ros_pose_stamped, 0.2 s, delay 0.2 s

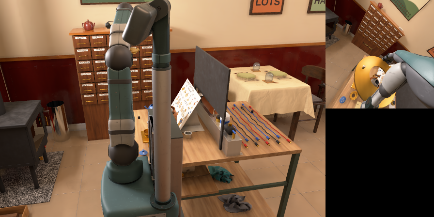R 4 -527 663, 1 -2 -100, -15 -99 2, 96, tips 16 -20 118, 21 114 120, 5 115 119. Base. Camera 48 839 974, -15 -89 -43, -99 17 -1
pose: {position: {x: 0.0038, y: -0.5275, z: 0.6627}, orientation: {x: 0.997, y: -0.077, z: 0.008, w: 0.010}}
gripper: {position: 0.0960}
thumb: {thumb_x: 0.0155, thumb_y: -0.0202, thumb_z: 0.1182}
index: {index_x: 0.0213, index_y: 0.1144, index_z: 0.1196}
middle: {middle_x: 0.0047, middle_y: 0.1145, middle_z: 0.1194}
base: {forward: 0.0000, left: 0.0000, turn_left: 0.000}

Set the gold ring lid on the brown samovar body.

pose: {position: {x: 0.0043, y: -0.5274, z: 0.6636}, orientation: {x: 0.997, y: -0.077, z: 0.006, w: 0.010}}
thumb: {thumb_x: 0.0156, thumb_y: -0.0026, thumb_z: 0.1232}
index: {index_x: 0.0202, index_y: 0.0971, index_z: 0.1245}
middle: {middle_x: 0.0052, middle_y: 0.1131, middle_z: 0.1200}
base: {forward: 0.0351, left: -0.0017, turn_left: -0.099}
